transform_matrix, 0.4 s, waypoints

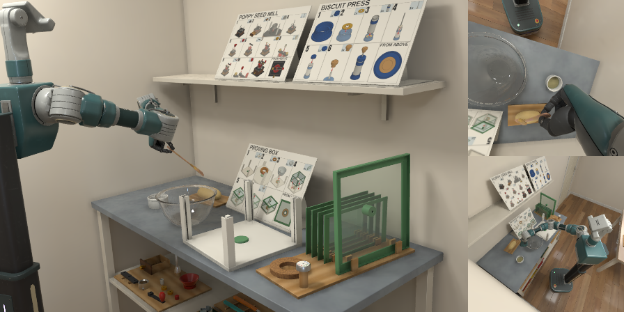R 641 -184 278, 50 -57 -65, -26 61 -75, 0, tips 15 38 124, 16 54 125, 7 45 63, -10 43 56, -22 41 51. Base. Camera -1130 -1194 710, 90 37 -23, 36 -93 -5
matrix: -0.823 -0.263 0.504 0.641 -0.547 0.611 -0.573 -0.184 -0.157 -0.747 -0.646 0.278; gripper: 0.000; thumb: 0.015 0.038 0.124; index: 0.016 0.054 0.125; middle: 0.007 0.045 0.063; ring: -0.010 0.043 0.056; little: -0.022 0.041 0.051
base: 0.000 0.000 0.000

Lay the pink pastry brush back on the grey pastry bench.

matrix: -0.684 -0.347 0.642 0.658 -0.714 0.498 -0.492 -0.149 -0.149 -0.795 -0.588 0.267; thumb: 0.017 0.049 0.120; index: 0.018 0.044 0.121; middle: 0.007 0.044 0.063; little: -0.021 0.041 0.052
